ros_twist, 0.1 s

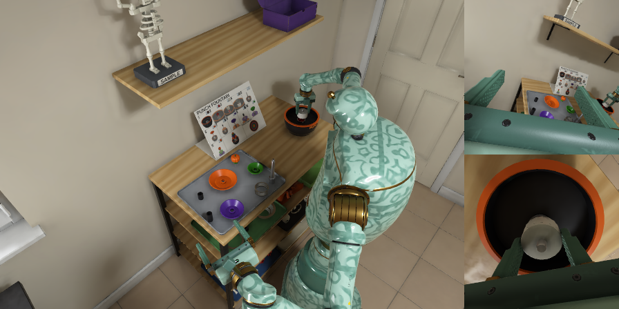R 243 -712 127, 1 0 -100, -92 -40 -1, 58. L 382 421 499, 70 -71 -7, -69 -70 16, 110. Base. Camera 182 870 1289, 22 -68 -70, -96 -27 -4

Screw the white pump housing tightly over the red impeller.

right_twist: {linear: {x: -0.004, y: -0.004, z: -0.026}, angular: {x: 0.00, y: 0.00, z: 0.00}}
right_gripper: {position: 0.048}
left_twist: {linear: {x: 0.000, y: 0.000, z: 0.000}, angular: {x: 0.00, y: 0.00, z: 0.00}}
left_gripper: {position: 0.110}
cmd_vel: {linear: {x: 0.000, y: 0.000}, angular: {z: 0.00}}
